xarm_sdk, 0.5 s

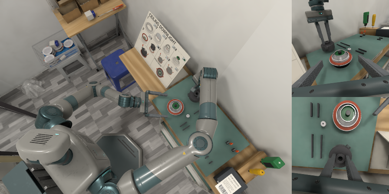R 771 -196 89, -1 0 -100, 28 96 0, 35. L 582 -102 76, 64 -70 -32, -74 -67 0, 128. Base. Camera 312 -281 1141, 20 27 -94, 69 -72 -6
right.set_servo_cartesian([771.1, -195.5, 89.5, -180.0, -0.3, 163.5])
right.set_gripper_position(232)
left.set_servo_cartesian([581.8, -102.1, 75.8, -179.6, -71.1, -48.2])
left.set_gripper_position(850)
base.move(0.0, 0.0, 0.0)

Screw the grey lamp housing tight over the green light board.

right.set_servo_cartesian([725.4, -181.6, 160.1, -180.0, 0.0, 148.8])
right.set_gripper_position(189)
left.set_servo_cartesian([618.3, -143.6, 55.3, -179.4, -71.2, -48.4])
base.move(-0.1, 0.1, 0.0)
